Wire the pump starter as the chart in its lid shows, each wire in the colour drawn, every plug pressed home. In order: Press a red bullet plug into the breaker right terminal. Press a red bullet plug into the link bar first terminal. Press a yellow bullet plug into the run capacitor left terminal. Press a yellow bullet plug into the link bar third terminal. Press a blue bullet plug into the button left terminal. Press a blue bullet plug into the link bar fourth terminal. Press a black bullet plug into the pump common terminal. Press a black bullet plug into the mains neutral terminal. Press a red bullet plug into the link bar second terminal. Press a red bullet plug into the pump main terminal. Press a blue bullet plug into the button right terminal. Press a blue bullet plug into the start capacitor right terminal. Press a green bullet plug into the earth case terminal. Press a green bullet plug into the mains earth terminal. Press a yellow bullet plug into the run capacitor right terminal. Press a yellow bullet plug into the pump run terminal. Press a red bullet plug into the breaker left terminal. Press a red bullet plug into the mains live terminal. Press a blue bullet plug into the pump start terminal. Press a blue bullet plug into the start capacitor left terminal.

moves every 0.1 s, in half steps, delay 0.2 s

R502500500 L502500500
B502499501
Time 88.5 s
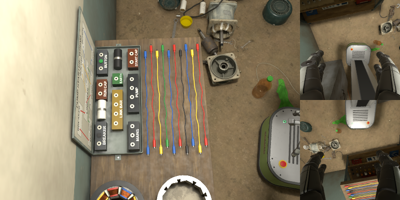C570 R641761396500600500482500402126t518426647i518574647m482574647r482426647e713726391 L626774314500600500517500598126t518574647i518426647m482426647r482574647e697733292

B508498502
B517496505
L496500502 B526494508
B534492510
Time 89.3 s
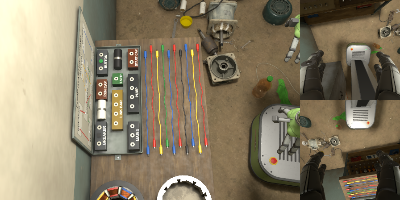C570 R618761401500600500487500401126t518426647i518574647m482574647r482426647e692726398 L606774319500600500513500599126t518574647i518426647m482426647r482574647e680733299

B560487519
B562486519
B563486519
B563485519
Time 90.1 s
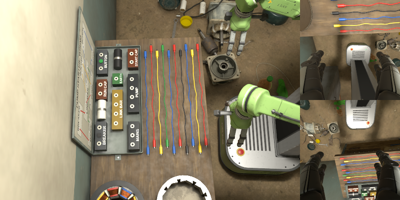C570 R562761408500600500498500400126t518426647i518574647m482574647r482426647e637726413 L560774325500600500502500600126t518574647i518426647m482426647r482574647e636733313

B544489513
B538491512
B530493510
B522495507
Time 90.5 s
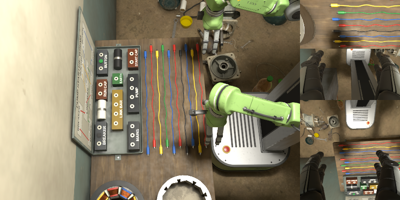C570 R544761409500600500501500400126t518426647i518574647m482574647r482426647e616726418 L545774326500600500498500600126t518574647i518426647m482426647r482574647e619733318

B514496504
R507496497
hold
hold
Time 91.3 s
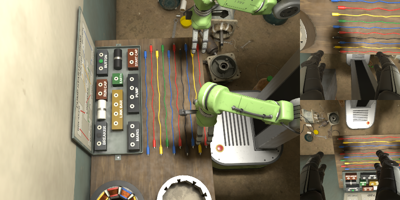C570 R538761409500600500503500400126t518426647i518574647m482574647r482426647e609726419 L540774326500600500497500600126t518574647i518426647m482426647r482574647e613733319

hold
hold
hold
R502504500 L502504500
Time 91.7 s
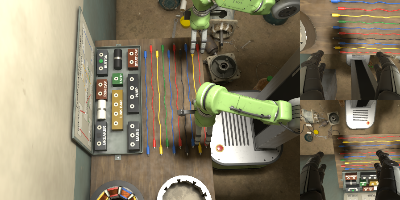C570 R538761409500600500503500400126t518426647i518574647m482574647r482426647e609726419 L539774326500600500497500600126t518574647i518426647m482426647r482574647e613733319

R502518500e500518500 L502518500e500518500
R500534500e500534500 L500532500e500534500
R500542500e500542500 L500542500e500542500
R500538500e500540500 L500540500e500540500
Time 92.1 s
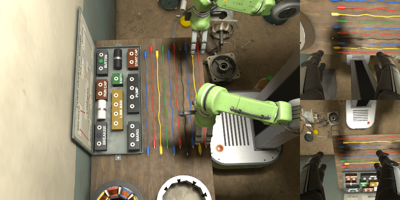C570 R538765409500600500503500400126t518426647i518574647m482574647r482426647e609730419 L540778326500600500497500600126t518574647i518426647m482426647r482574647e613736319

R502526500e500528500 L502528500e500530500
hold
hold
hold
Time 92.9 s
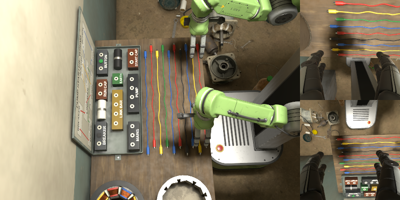C570 R538771409500600500505500400126t518426647i518573647m482573647r482427647e609736419 L540784326500600499494501600126t518574647i518426647m482426647r482574647e613742319

R501506504502474500500t500511500i500489500m500489500r500511500e498508500 L506496491498472502500t500489500i500511500m500511500r500489500
R502506502502476500500t500508499i500490499m500490499r500510499 L506496493496472499500t500491500i500511500m500511500r500489500
R499506504500476500500t500506500i500489500m500489500r500511500 L506496493496472499500t500494500i500511500m500511500r500489500
R499506504500474500500t500505500i500489500m500489500r500511500 L508494491496472501500t500496500i500511500m500511500r500489500
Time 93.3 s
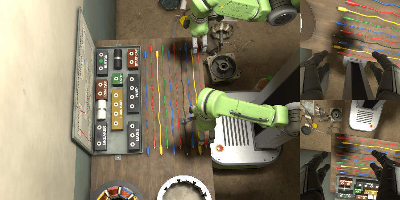C570 R537773410500600501523501403104t518440647i518560647m482560647r482440647e609737419 L541783324500600497473502596104t518560647i518440647m482440647r482560647e614743319

R499506504500474500500t500506500i500488500m500488500r500512500 L508496491496472501500t500495500i500511500m500511500r500489500
R500506502502474500500t500507500i500489500m500489500r500511500 L508496493496472501500t500493500i500511500m500511500r500489500
R497506503502476500500t500508500i500489500m500489500r500511500e496512499 L506496493496472501500t500492500i500511500m500511500r500489500e502498500
R497506503502476500500t500508500i500488500m500488500r500512500e496510499 L508498493493472503500t500491500i500511500m500511500r500489500e504502499
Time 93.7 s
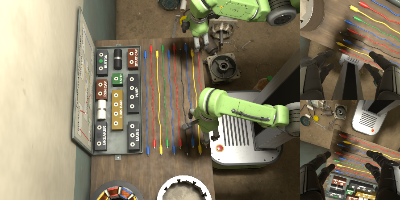C570 R537774411500600501541501409082t518448647i518546647m482546647r482454647e609737419 L542782322500600495454505589083t518553647i518454647m482454647r482546647e615743319

R497506503500476500500t500509500i500488500m500488500r500512500 L508498493491474502500t500491500i500512500m500512500r500488500
R498506502500474500500t500509500i500488500m500488500r500512500 L508498493491474504500t500491500i500512500m500512500r500488500
R498506502502474500500t500509500i500488500m500488500r500512500 L507498495491474504500t500492500i500512500m500512500r500488500
R498506502502474498500t500512500i500487500m500487500r500513500 L507498495491474502500t500489500i500513500m500513500r500487500
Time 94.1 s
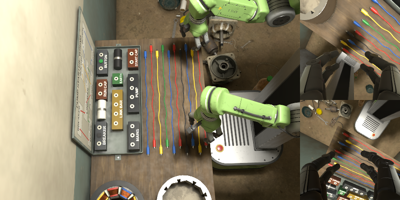C570 R536775411500600501557501418057t518459647i518532647m482532647r482468647e608739419 L543781321499599489437508578057t518541647i518468647m482468647r482532647e616744319

R497506503502476498500t500512500i500487500m500487500r500513500 L507498495491474502500t500488500i500513500m500513500r500487500
R497506503502476500500t500512500i500494500m500494500r500506500 L507500495491474504500t500487500i500507500m500507500r500493500
R498506502502476500500t500512500i500494500m500494500r500506500 L509502496489474504500t500487500i500506500m500506500r500494500
R498506502502474500500t500512500 L507502495489474504500t500487500
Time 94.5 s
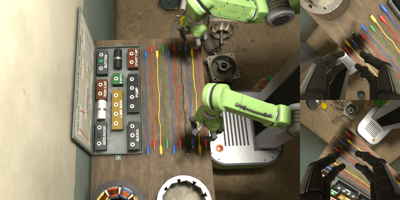C570 R535777412500600503571502430029t518473647i518518647m482518647r482482647e608738419 L544781320500598483424511564029t518527647i518482647m482482647r482518647e616744318

R498506502502474500500t500510496i500482493m500482493r500518493 L507506495489474506500t500489496i500519493m500519493r500481493
R498506502502476498500t500502500i500499500m500499500r500501500 L509508496488476508500t500498499i500502499m500502499r500498499
R498504502502476498500t500501501i500503501m500503501r500497501 L509510498486476507500t500500501
R498504502504476499500 L509512498486476507500t500501502
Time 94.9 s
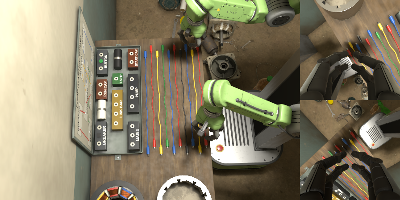C570 R534778412500600504583502444006t518486645i518507644m482507644r482493644e607738419 L546782318500597474413512547004t518514645i518493644m482493644r482507644e617746317

R496506501504474499500 L507512497486476509500
R496506501502474498500 L507512497486478509500
R496504501502476498500 L507512497486478507500i500499501r500501501
R498504502502476498500 L509512498486476507500e501496496
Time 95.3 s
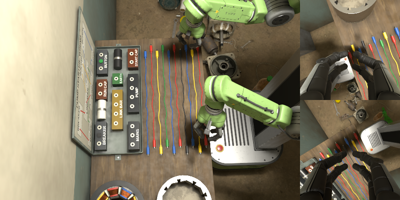C570 R533780412500600507592502461013t518486647i518514647m482514647r482486647e607738419 L547785318499593464405510530012t518515647i518486646m482486646r482514646e618748316

R498506502502474498500 L508512500486476507500e499492496
R496508499504476499500 L508518500484480509500e497496495
R496510499504476499500 L506526501480484508500
R496514499504478499500 L503530503478488508500
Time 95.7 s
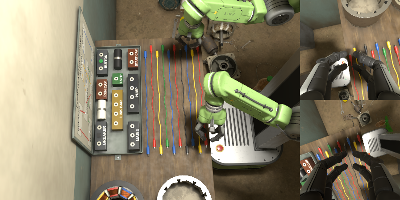C570 R532781413500600510598502480013t518486647i518514647m482514647r482486647e606737418 L549789317501588453401507511013t518515647i518486647m482486646r482514647e617747315

R498520500504480499500 L503534505478490506500
R498526500506482499500 L503538505478490506500e485506503
R500530500506484499500 L503538505476490507500e482500506
R498532500506484499500 L503538507476492507500e480500508
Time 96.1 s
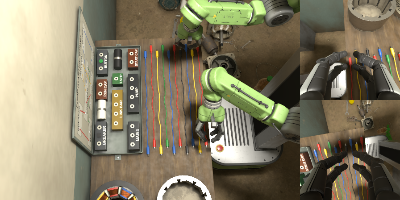C570 R531786413500599514600501494013t518486647i518514647m482514647r482486647e606738418 L549796317501579439400504503013t518515647i518486647m482486646r482514647e614749316

R498530498506486499500 L503534507478492506500e479502512
R500520498504492499500 L503522503487494503500e486502507
hold
hold
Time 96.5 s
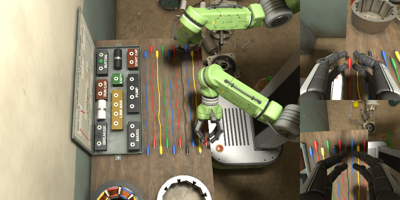C570 R531791412500599517600500502013t518486647i518514647m482514647r482486647e606740418 L549802318502570429400500497013t518515647i518486647m482486646r482514647e610749318

L502498500
hold
hold
hold
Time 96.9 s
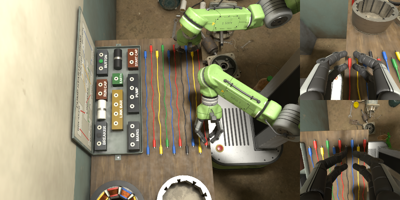C570 R531791412500599517600500502013t518486647i518514647m482514647r482486647e606740418 L549801318502571429400500497013t518515647i518486647m482486646r482514647e610749318

R502498500
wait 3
Re496530499 L504516501e500498500
L505530503
L503534503
R502498500 L500526502498500502500
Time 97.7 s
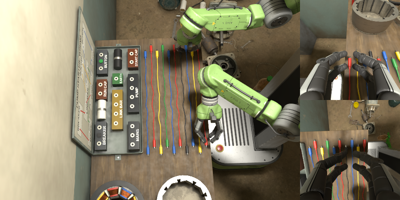C570 R531791413499599517600500502013t518486647i518514647m482514647r482486647e605744418 L550804318502571429400500497013t518515647i518486647m482486646r482514647e610749318

L502520500
L502512500
hold
hold
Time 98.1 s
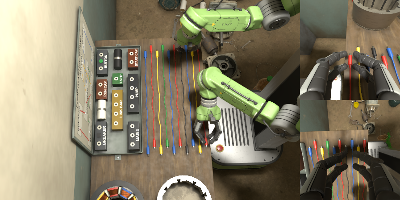C570 R531791413499599517600500502013t518486647i518514647m482514647r482486647e605744418 L550809319502569428400500497013t518515647i518486647m482486646r482514647e609752318

L508500502492514500500
L514500503482530500500
L515500505475536503500
L513500505472534504500
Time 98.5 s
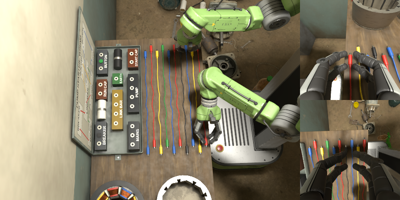C570 R531791413500599517600500502013t518486647i518514647m482514647r482486647e605744418 L550809319497567426400499504013t518515647i518486647m482486646r482515647e611752317

L509502506468526505500
L507504508464518507500
L502508509459510508500
L498510508461504508500
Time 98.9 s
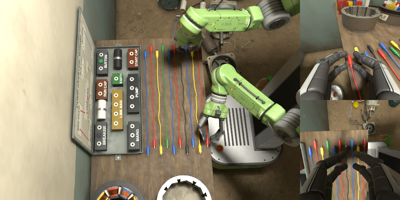C570 R531791413499599517600500502013t518486647i518514647m482514647r482486647e605744418 L552809320476545414404500527013t518515647i518486647m482486646r482515647e610752317

L499508504476500505500
L502504500491500502500
Lr500503501
Lr500504501
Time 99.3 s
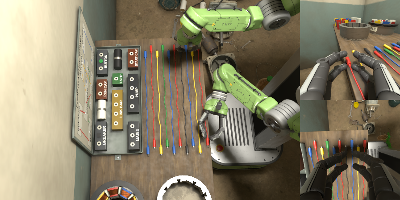C570 R531791413499599517600500502013t518486647i518514647m482514647r482486647e605744418 L551809321472527408404501529013t518515647i518486647m482486646r482512646e605753324

Lm500510498r500501501
Lm500511497r500486496
Lm500515495r500484495
Lm500517493
